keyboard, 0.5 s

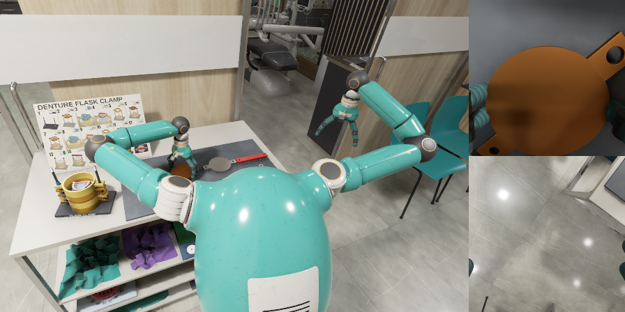R 455 548 875, 0 100 0, -87 0 49, 126, tips 0 -75 146, 12 74 147, -12 74 147. L -171 775 875, 0 100 0, -93 0 36, 98, tips 0 59 146, 12 -56 147, -12 -56 147. Base. Camera 810, 5 61 79, 100 -8 0

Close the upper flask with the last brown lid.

L> a57 r85 s39 e2 x15
